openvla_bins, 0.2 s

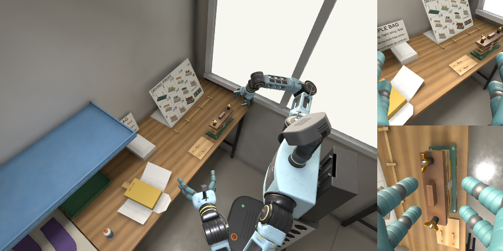R 314 -155 1365, -19 37 91, 71 69 -13, 45, tips 19 -30 131, 19 30 131, -19 30 131, -19 -30 131. L 33 215 886, -22 -52 83, 97 -19 15, 112, tips 19 66 131, 19 -66 131, -19 -66 131, -19 66 131. Base. Camera 1231, -1 -62 -78

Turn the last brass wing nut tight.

done
